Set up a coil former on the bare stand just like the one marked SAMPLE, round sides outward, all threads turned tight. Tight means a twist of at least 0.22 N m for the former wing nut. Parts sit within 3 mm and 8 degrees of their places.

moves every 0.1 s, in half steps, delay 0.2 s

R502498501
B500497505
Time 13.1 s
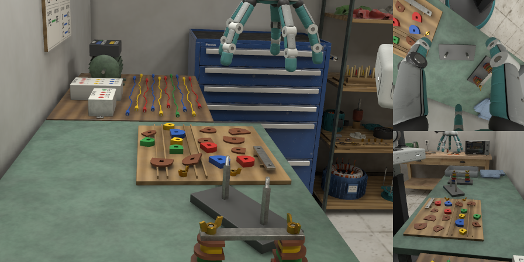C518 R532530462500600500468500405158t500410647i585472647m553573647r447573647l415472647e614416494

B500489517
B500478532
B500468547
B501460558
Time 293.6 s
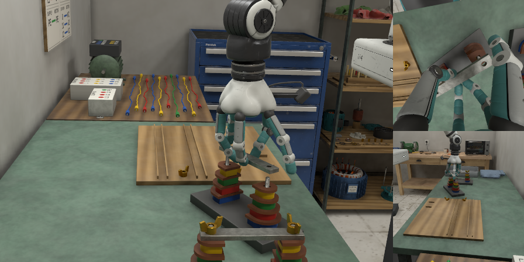C518 R526578461505600502416506446018t500481646i589471645m510513645r491513646l411471645e579438498

R502520501
R502518501t500513493m501491497r499491497
R502510501t500505498m500497499r499497499
Rt500499500m500500499r499500500
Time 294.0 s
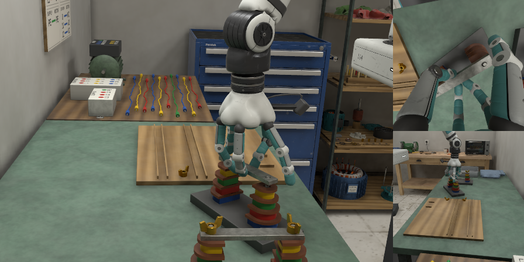C518 R526583461505600502416505446019t500481646i589471645m510513645r491513646l411471645e577441496

Rm501500500r499500500
Rm501500500r499500500
Rt500500499m501501500r499501499
Rt500498499m502502499r498502499
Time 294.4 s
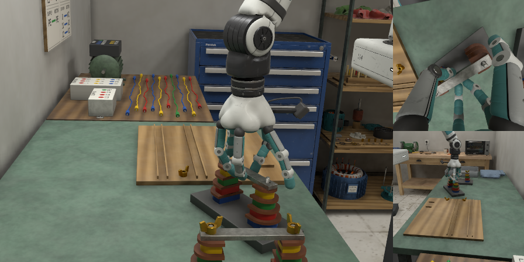C518 R526584461505600502416505446022t500478646i589471645m510514646r490515646l411471645e576442496

Rt500495500i508498496m505505500r495506500l492497496
Rt500495501i513496493m504505501l487496492
Rt500497501i513496492l487496492
Rt500500501i513496491l487496491
Rt500501500i511496491m501502501
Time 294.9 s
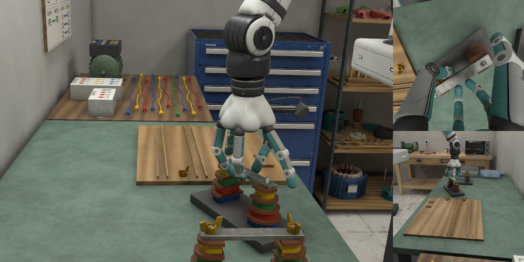C518 R526584461505600502416505446032t500474646i596469642m514518645r486519646l404469642e576442496

Ri508497493l493497494
Ri505498496l494498495
hold
R500496502i501500499
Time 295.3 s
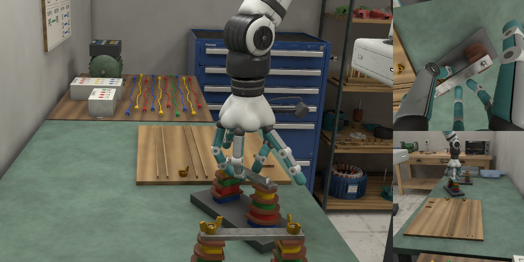C518 R526584461505600502416505446035t500474647i610464631m515521647r485521646l392465633e576442496

R500482502
R501462504i500500499
R504434516500494502500i502499498
R504416534500486502500i502499498
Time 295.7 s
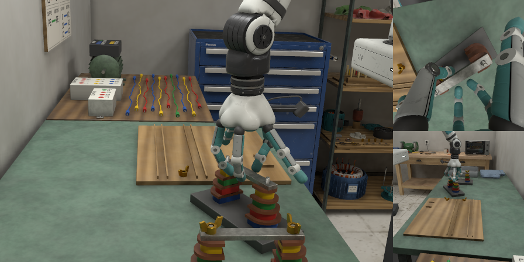C518 R526583461505600502416505446036t500474647i610464631m516521647r485521646l387463629e577441496

R501426567500478500500
R500450597500470500500i504499496
R501482613499464502500i504499496
R502510616499462502500t500502500i504499497m499498500
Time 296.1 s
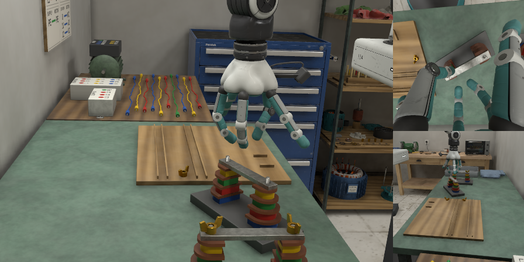C518 R526568469504600502422504438036t500474647i609464632m516521647r485521646l387463629e585432504

R501534613499460502500t500505500m497496500r502497501
R500550605499460502500
R501568592499464502500t500505500m496495500r503496500
R501582576499468502500r503495500
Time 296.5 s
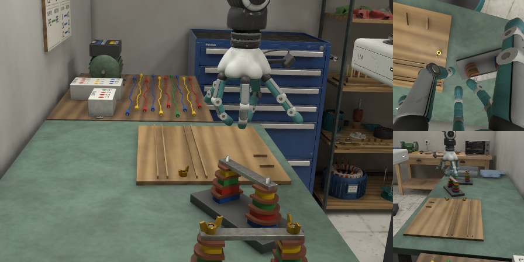C518 R526569493501600501443502418033t500477647i611464630m515520647r485521646l387463629e586428515

R504584552500474502500t500506497i499500501m496495497r503495497l501500501
R503572532500482502500t500501500i501500500m499499500r501499500l500499500
R503550514500490502500r501499500l499500500
R501528506m501501501
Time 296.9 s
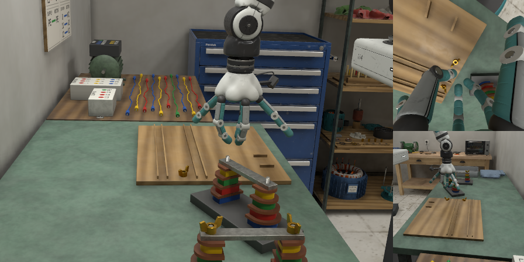C518 R526586509500600500464500407021t500482646i613463629m511515646r489515646l387463629e575434520

R502510501500498500500
R500500502
hold
hold
